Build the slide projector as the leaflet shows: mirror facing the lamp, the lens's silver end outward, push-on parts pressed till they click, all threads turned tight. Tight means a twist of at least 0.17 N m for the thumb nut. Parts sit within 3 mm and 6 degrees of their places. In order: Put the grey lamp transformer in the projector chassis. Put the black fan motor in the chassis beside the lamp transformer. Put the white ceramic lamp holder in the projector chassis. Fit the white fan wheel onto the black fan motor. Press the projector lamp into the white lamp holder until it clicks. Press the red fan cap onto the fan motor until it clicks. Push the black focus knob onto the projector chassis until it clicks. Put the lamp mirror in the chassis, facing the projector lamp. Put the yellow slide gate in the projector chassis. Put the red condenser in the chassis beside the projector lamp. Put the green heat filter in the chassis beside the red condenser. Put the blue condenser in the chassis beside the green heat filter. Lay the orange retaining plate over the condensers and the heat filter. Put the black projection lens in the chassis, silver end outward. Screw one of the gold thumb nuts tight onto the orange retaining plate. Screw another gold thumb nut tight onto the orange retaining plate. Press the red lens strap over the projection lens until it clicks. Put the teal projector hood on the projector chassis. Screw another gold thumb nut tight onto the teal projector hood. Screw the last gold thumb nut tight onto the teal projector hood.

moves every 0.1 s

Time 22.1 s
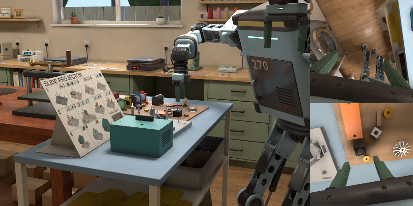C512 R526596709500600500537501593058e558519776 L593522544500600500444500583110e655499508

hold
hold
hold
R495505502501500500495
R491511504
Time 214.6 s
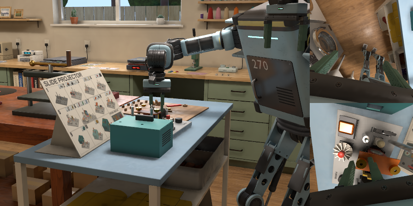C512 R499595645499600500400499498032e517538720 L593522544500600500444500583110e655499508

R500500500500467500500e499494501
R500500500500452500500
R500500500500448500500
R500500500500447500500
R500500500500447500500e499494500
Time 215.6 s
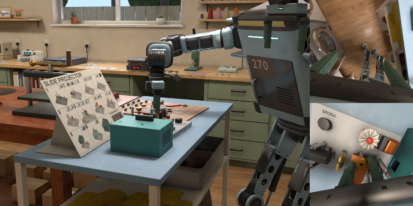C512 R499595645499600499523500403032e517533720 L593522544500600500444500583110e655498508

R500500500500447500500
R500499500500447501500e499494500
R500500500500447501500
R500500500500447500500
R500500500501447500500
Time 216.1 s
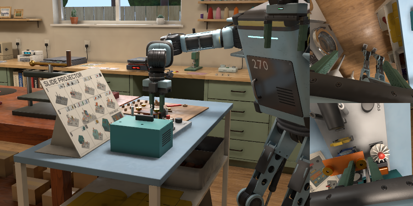C512 R499595645499600499593501464032e516532720 L593522544500600500444500583110e655499508

R500500500501446500500e499495499
R500500500500446500500
R500500500500447500500
R500500500500447500500e500496500
R500500500500447500500
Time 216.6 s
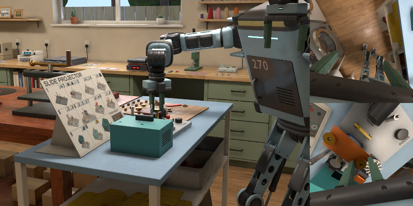C512 R499595645499600500581501558032e516530719 L593522544500600500444500583110e655498508

R500499500500447501500
R500501500500447500500
R500500500500447500500e499495500
R500500500500447500500
R500499500500447501500
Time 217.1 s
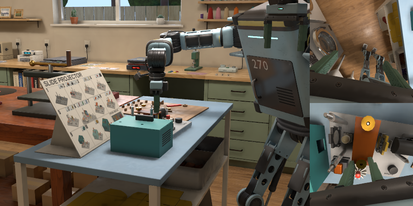C512 R499595645499600500507500600032e516528719 L593523544500600500444500583110e655499508

R500500500500447500500
R500500500500447500500e500496499
R500500500500447500500
R499499500500446501500
R500501500500458500500
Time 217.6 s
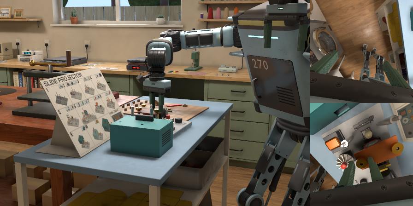C512 R499595645499600500415499553032e516527719 L593522544500600500444500583110e655498508

R500500500500480500500
R500500500500495500500
hold
hold
R500500500500500500468
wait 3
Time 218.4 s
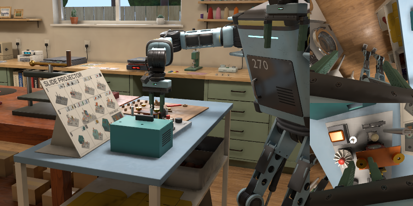C512 R499595645499600500407499536028e516528719 L593522544500600500444500583110e655498508

hold
hold
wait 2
R500500500500512500500e499497499
R500500500500533500500
R500500500500548500500
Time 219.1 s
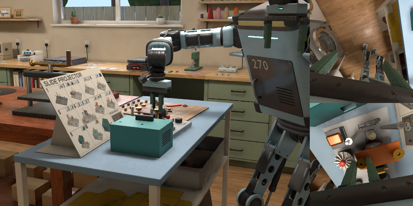C512 R499595645499600500417499556024e516527719 L593523544500600500444500583110e655499508

R500500500500552500500
R500500500500553500500e500501500
R500500500500553500500
R500500500499553500500
R500500500499553500500
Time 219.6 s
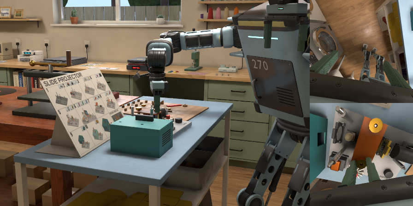C512 R499595645499600500489500599024e516529719 L593522544500600500444500583110e655499508

R500500500499554500500e501502501
R500500500499554500500
R500500500499553500500
R500500500499553500500e500501501
R500500500499553500500
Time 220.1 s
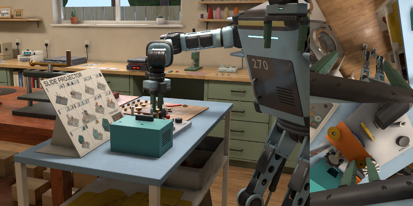C512 R499595644499600500583501556024e516530719 L593522544500600500444500583110e655498508

R500500500500553500500
R500500500500553500500
R500500500500554500500e501501501
R500500501499554500500
R500500500499553500500
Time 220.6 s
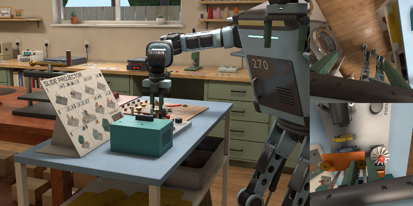C512 R498595644499600500592501462024e516532719 L593522544500600500444500583110e655498508

R500500500500553500500
R500500500500553500500e500502500
R500500500500553499500
R500500500500553499500
R500500500499554500500
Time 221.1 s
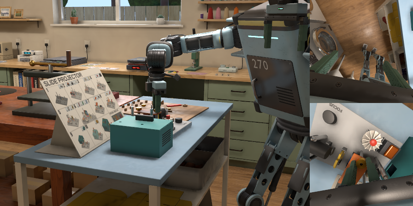C512 R498595645499600500520500402024e517534719 L593522544500600500444500583110e655498508

R500500500499554500500e500502501
R500500500499553500500
R500500500499553500500
R500500500499553500500
R500500500499553500500e501502501
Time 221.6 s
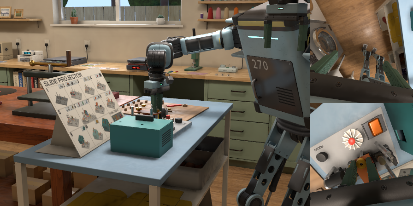C512 R498595645499600500437499423024e517536720 L593522544500600500444500583110e655499508

R500500500499553500500
R500500500499554500500
R500500500500542500500
R500500500500521500500
hold
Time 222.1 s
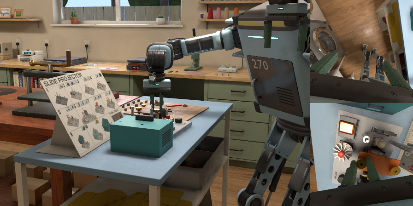C512 R499595645499600500400499499024e517538720 L593522544500600500444500583110e655498508

hold
R500500500500499500510
R500500500500500500508
R500500500500500500500
hold
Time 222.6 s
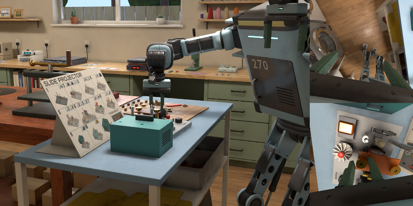C512 R498595645499600500400499499032e517538720 L593522544500600500444500583110e655498508

R500500500500496500500
R500500500500478500500e499495500
R500500500500459500500
R500500500500449500500
R500500500500447500500
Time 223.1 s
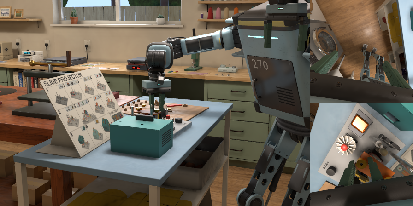C512 R499595645499600500413499451032e517537720 L593522544500600500444500583110e655498508

R500499500500447501500e499493500
R500500500500447501500
R500500500500447500500
R500501500501447500500
R500500500500447500500e498494499
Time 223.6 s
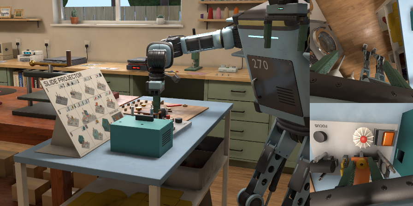C512 R498595645498600500493500400032e517535720 L593522544500600500444500583110e655498508

R500500500500447500500
R500499500500447500500
R500499500500446500500
R500500500500446500500e499495499
R500500500501447500500
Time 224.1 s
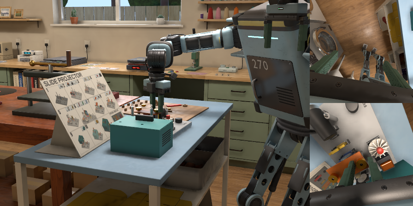C512 R499595645499600499579500439032e516532720 L593522544500600500444500583110e655498508

R500500500500447501500
R500500500500447500500
R500500500500447500500e499495499
R500500500500447500500
R500500500500447501500
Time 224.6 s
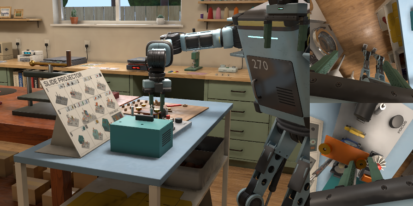C512 R499595645499600500595501532032e516530719 L593522544500600500444500583110e655499508

R500500500500447500500
R500500500500447500500e499495499
R500500500500447500500
R500500500500447501500
R500500500500447501500
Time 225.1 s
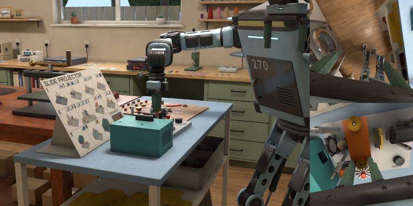C512 R498595645499600499527501596032e516529719 L593522544500600500444500583110e655499508

R500500500500447500500e500495499
R500500500501447500500
R500500500500446500500
R500501500500446500500
R499500500500447501500e499496500
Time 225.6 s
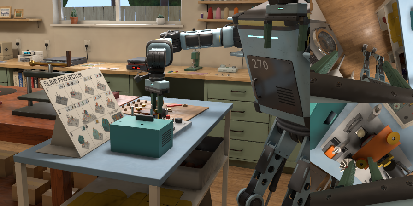C512 R499595645499600500442500581032e516528719 L593523544500600500444500583110e655498508

R500500500500451501500
R500500500500469500500
R500499500500488500500
hold
hold
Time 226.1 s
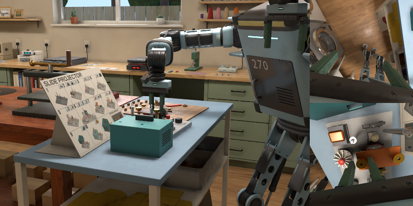C512 R498595645498600500407499537032e516527719 L593522544500600500444500583110e655498508

R500500500500501500468
hold
hold
hold
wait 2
R500500500500522499500
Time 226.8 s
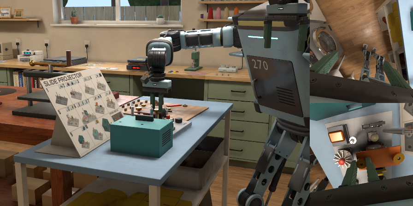C512 R498595645498600500407499537022e516527719 L593522544500600500444500583110e655499508

R500500500500545499500
R500500500500555500500e500501500
R500500500500555500500
R500500500499555500500
R500500500499555500500e501501501
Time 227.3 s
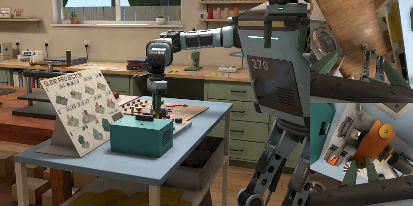C512 R498595645498600500474500597022e516529719 L593522544500600500444500583110e655499508

R500500500499555500500
R500500500499556500500
R500500500499556500500
R500500500499555500500e500502501
R500500500499555500500
